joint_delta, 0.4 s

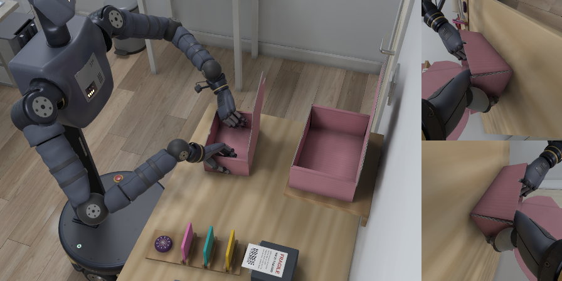R joints 38 25 -55 101 34 -52 -50, 574 -20 26, 71 -7 -70, 0 99 -10, 4, tips 16 40 123, 21 58 124, 4 59 125, -12 60 120, -27 62 108. L joints 30 52 -46 109 53 -42 -58, 552 199 26, 68 13 -72, -9 99 9, 4, tips 17 -36 123, 22 -56 124, 3 -55 124, -12 -55 120, -27 -57 108. Torso joints 662. Base. Camera 931 -977 1313, -26 62 -74, 94 33 -6

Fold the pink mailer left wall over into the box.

R471502492488448548495496t504529485i500486495m500492497r500499500l500500501 L467499490482470568460496t500484494i498504499m501502499r500500500l500499500 T497 B500500500
